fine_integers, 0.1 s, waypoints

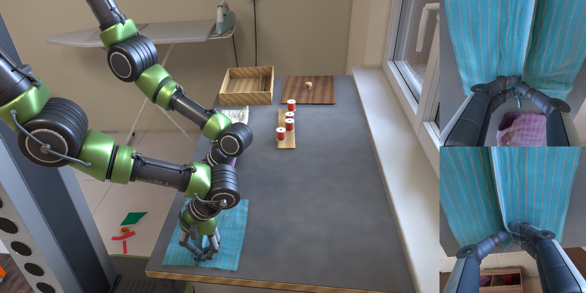R 413 -103 16, 0 0 -100, 100 0 0, 0, tips 0 -14 142, 12 0 144, -12 0 144. L 414 81 16, 0 1 -100, -100 0 0, 0, tips 0 15 143, 12 1 144, -12 2 144. Base. Camera 640 -668 729, -21 81 -55, 98 19 -11
41346,-10301,1605,-22193,-22185,-8,0,0,-1357,14250,1151,48,14409,-1151,44,14384,41359,8101,1619,-22172,22217,72,0,0,1543,14282,1152,81,14372,-1151,161,14430,0,0,0

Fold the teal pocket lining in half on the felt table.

40989,-10091,3574,-22186,-22191,-14,0,0,-98,13705,1152,-1036,13862,-1152,-1058,13883,41074,8283,3596,-22127,22202,78,0,0,79,13671,1152,997,13919,-1151,1274,13858,2,-46,-1
